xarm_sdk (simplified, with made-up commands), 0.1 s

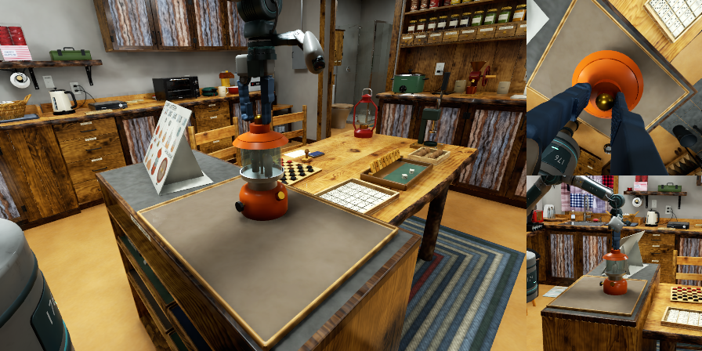R 667 68 266, -1 0 -100, 44 -90 0, 36. Camera 251 -470 388, 56 74 -37, 79 -61 -5
arm.set_servo_cartesian([667.0, 68.2, 266.2, 180.0, 0.4, 26.3])
arm.set_gripper_position(340)

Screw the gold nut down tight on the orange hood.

arm.set_servo_cartesian([673.2, 72.8, 265.8, 180.0, 0.4, 53.3])
